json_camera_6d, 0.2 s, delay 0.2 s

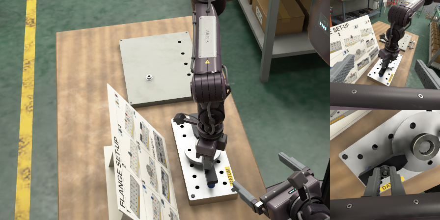R 124 146 1454, 4 70 71, 31 -68 66, 16. L 202 132 1080, -45 -39 80, 85 -47 25, 110. Base. Camera 1208, -4 -70 -71
{"right": {"position": [0.124, 0.146, 1.454], "rotation": [-0.950, -0.197, 0.242, 0.310, -0.682, 0.662], "gripper": 0.016}, "left": {"position": [0.202, 0.132, 1.080], "rotation": [-0.283, -0.790, -0.544, 0.846, -0.473, 0.246], "gripper": 0.110}, "base": [0.000, 0.000, 0.000]}

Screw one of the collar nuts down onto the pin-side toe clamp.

{"right": {"position": [0.122, 0.145, 1.454], "rotation": [-0.310, -0.674, 0.671, 0.950, -0.246, 0.192], "gripper": 0.000}, "left": {"position": [0.202, 0.132, 1.081], "rotation": [-0.284, -0.791, -0.542, 0.846, -0.473, 0.247], "gripper": 0.110}, "base": [0.000, 0.000, -0.001]}
